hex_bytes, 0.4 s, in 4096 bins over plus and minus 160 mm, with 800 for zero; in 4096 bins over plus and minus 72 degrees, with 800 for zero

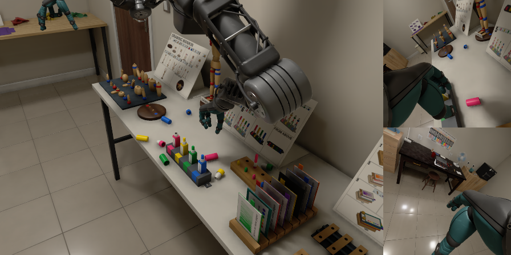R -484 283 1112, 0 100 0, -100 0 -2, 96, tips 15 -12 123, 23 106 124, 6 106 125, -10 40 66. L 84 597 922, 3 100 2, 63 -1 -78, 36, tips 15 -21 124, 24 -72 125, 6 -72 125, -10 -40 66. Base. Camera 1585, 1 54 84, 100 -1 0

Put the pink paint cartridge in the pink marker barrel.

800800800800800800000800800800800800800800800800800800800AFBC118E97DA7D0A229FE800800800800800800800800800800800800800800800
